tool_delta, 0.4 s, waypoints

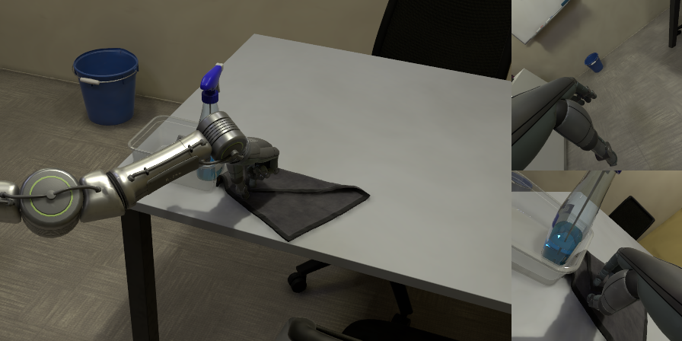R 7 922 1310, 9 99 9, 44 -12 89, 9, tips 18 37 148, 18 75 149, 8 52 88, -12 48 78, -25 46 71. L -1041 935 1740, 0 100 0, -33 0 -94, 114, tips 18 13 147, 25 -124 148, 5 -124 149, -15 -125 145, -33 -123 122. Camera 1694, 1 56 83, 100 -2 0

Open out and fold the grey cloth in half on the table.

R476475501499493485501t500498501i500500500m500500500r500500500l500500500 L500500500500500500500
